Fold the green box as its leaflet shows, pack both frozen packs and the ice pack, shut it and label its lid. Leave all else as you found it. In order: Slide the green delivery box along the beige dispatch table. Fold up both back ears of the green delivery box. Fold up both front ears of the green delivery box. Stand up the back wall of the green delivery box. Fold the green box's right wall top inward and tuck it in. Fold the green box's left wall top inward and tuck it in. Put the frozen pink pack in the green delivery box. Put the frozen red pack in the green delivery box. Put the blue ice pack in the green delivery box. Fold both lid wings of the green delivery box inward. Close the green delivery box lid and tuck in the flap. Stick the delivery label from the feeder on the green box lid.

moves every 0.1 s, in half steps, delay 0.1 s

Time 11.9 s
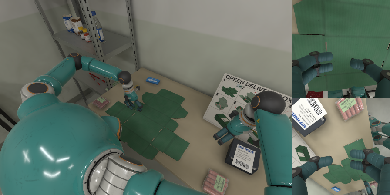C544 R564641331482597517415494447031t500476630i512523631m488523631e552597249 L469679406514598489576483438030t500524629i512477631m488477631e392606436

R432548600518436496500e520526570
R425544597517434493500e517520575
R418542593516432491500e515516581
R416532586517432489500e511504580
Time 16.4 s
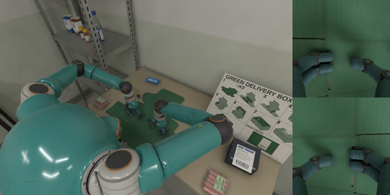C544 R500697380487599510578517439028t500476630i512521629m488521629e548610319 L468696407513599490576484438029t500524629i512478629m488478629e393616434

R547508529i500505504m500505505 L547510529
R554510529i500506504m500506505 L549512529m500496504
R552510526m500507505 L548512527i500496504m500496504
R544510521502502501500i500507504 L540512524e530502493
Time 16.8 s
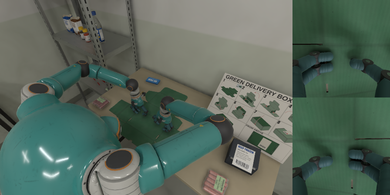C544 R508697385486599510578517440028t500476630i512521630m488521630e549609319 L477696412513599490576484437029t500524629i512478630m488478630e399617433

R535510516 L530512519m500495504
R522512510m500507504 L517512512
R512510502i500507503m500507504 L504510506i500495504
R503494497i500508503m500508504 L496496501
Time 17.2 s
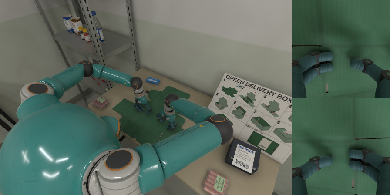C544 R512697387487599511577517439029t500476630i512521631m488522631e549609319 L482695414513599490576484437029t500524629i512478631m488478631e404616432

R504478493 L490480505i500495503
R532466494 L483468532499500497500m500496502
R564460498i500498498m500498498 L481462563497500497500i500501498m500501498
R585468499501500503500i500495497m500495497 L478470583497500497500i500503497m500503497
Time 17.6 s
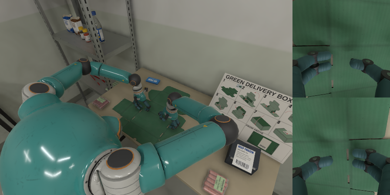C544 R517692387487598511577517439036t500476629i512528634m488529634e550607316 L480690419514598489576482437034t500524629i512473634m488473634e401614434

R593476500503498505500m500495497 L479476592
R595480501 L480478595497500497500
R589480501501500503500 L481478587i500501499m500501499
R555488500 L486488552
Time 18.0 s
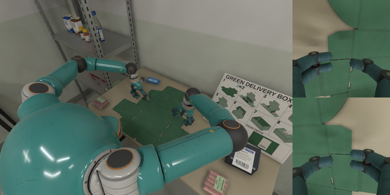C544 R537686387484598512577520440031t500476630i512524631m488524631e553604309 L475685439516598487576479438031t500524629i512476631m488476631e394610435

L496498518i500501500
R500502500 L502502501
hold
hold
